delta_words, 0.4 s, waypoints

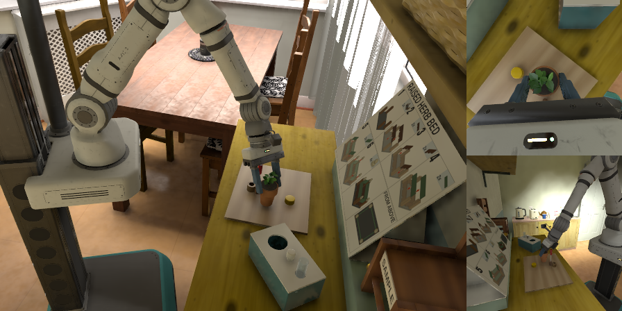R 142 680 803, 24 89 -40, -86 0 -51, 54. Camera 761, 3 58 81, 100 -6 0

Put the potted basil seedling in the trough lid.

R up 58 near 25 tipaway 0 close 4
